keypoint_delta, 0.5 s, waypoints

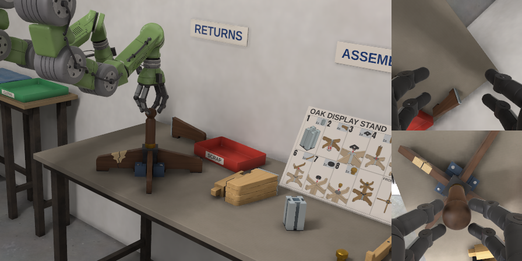R -131 521 1769, 0 100 0, 77 0 64, 30, tips 18 -23 147, 18 23 147, -18 23 147, -18 -23 147. L -317 495 2063, 19 94 28, -13 -26 96, 69, tips 18 43 147, 18 -42 147, -18 -43 147, -18 43 147. Base. Camera 758, 2 32 95, 100 -5 0

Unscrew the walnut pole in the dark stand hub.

R500508500520500515480500485t500511499i500489498m500490498r500510498 L499500500499500504502502495t500500500i500500500m500500500r500500500 B500500500
